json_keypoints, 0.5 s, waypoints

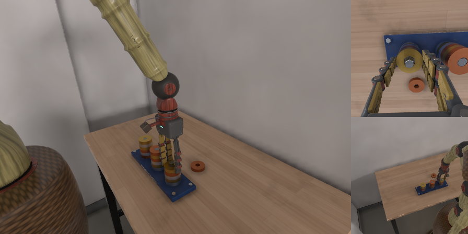R 440 -251 97, 0 0 -100, 31 95 0, 57. Base. Camera 3 -643 533, 70 58 -41, 62 -79 -6
{"arm": {"points": [440.0, -250.9, 217.2, 428.0, -287.6, 97.3, 451.5, -214.8, 97.1]}, "base": [0.0, 0.0, 0.000]}

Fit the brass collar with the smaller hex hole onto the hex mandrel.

{"arm": {"points": [439.5, -250.6, 216.1, 426.0, -292.1, 96.2, 452.6, -209.6, 96.0]}}
